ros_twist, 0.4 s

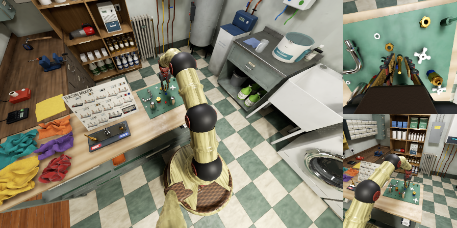R 755 -66 50, -1 0 -100, 0 -100 0, 29. Base. Camera 43 165 860, 46 -19 -87, -38 -93 0

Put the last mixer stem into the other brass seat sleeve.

twist: {linear: {x: 0.001, y: 0.002, z: -0.002}, angular: {x: 0.00, y: 0.00, z: 0.00}}
gripper: {position: 0.008}
cmd_vel: {linear: {x: 0.000, y: 0.000}, angular: {z: 0.000}}
